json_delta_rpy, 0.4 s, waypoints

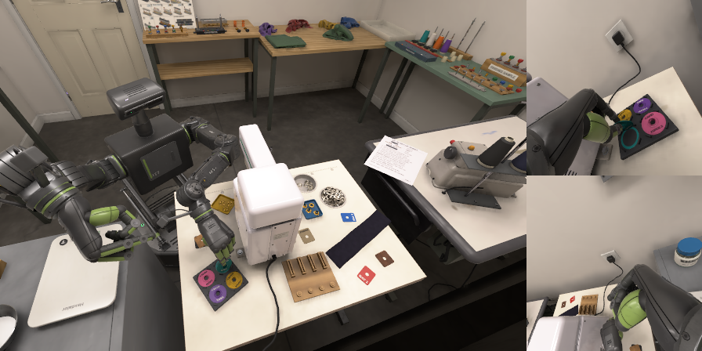R 628 -239 1109, 40 78 -48, 72 -59 -35, 0, tips 21 44 80, 18 48 125, 6 44 74, -10 40 66, -22 39 60. L 648 -110 819, 37 -4 -93, -92 9 -37, 0, tips 15 -37 124, 16 -53 126, 6 -45 64, -10 -42 58, -21 -41 52. Base. Camera 920 -258 1515, -45 51 -73, 72 69 4

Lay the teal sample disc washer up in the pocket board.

{"right": {"position": {"x": 0.0, "y": 0.1, "z": -0.1}, "rotation": {"roll": 0.0, "pitch": -0.1, "yaw": 0.1}, "thumb": {"thumb_x": -0.5, "thumb_y": 0.0, "thumb_z": 0.3}, "index": {"index_x": 0.0, "index_y": 0.0, "index_z": 0.2}, "middle": {"middle_x": 0.1, "middle_y": -0.3, "middle_z": 0.8}, "ring": {"ring_x": 0.0, "ring_y": 0.0, "ring_z": -0.1}, "little": {"little_x": 0.0, "little_y": 0.0, "little_z": -0.1}}, "left": {"position": {"x": 0.2, "y": 0.1, "z": 0.1}, "grip": 0.06, "thumb": {"thumb_x": 0.1, "thumb_y": 5.4, "thumb_z": 0.0}, "index": {"index_x": -1.1, "index_y": -9.1, "index_z": -0.1}, "middle": {"middle_x": 0.0, "middle_y": 1.0, "middle_z": 4.5}, "ring": {"ring_x": 0.1, "ring_y": 1.6, "ring_z": 6.6}, "little": {"little_x": 0.0, "little_y": 1.5, "little_z": 5.4}}, "base": {"forward": 0.0, "left": -0.1, "turn_left": 0.0}}
